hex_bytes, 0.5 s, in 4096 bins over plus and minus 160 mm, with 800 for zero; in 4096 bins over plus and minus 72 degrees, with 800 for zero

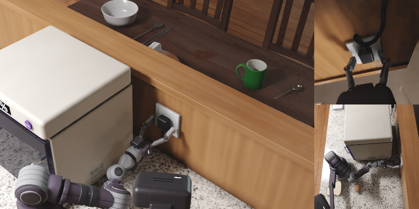R 34 898 964, 62 -21 75, -77 0 64, 60. Camera 1036, 2 65 76, 100 -3 0

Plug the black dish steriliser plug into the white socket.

70C8075AE7FE9497FF58D
